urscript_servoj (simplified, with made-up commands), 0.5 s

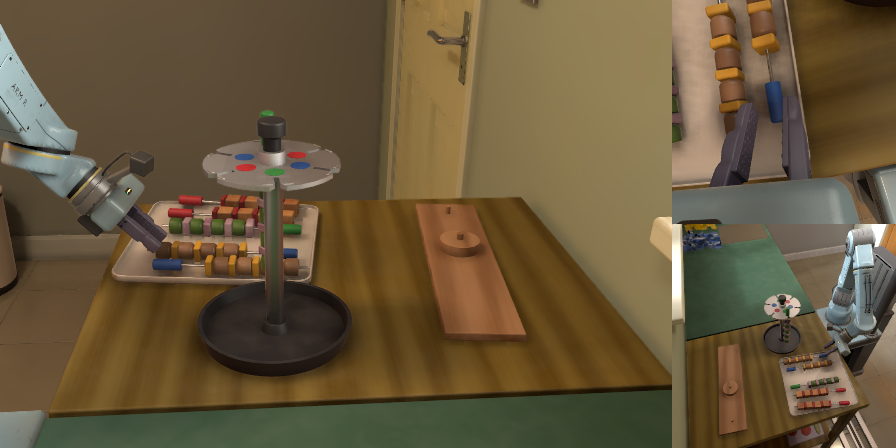R joints -46 15 27 128 -88 66 -68, 327 320 60, 71 -10 -70, -13 -99 1, 23. Torso joints 511. Base. Camera 473 -604 510, 11 90 -42, 99 -11 2
servoj([-0.8036, 0.2630, 0.4628, 2.2372, -1.5357, 1.1463, -1.1831])
rq_move(175)
set_torso([0.511])
set_base([0.000, 0.000, 0.0000])

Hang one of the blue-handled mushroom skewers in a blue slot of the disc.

servoj([-0.8020, 0.2959, 0.4562, 2.2524, -1.5709, 1.1187, -1.1263])
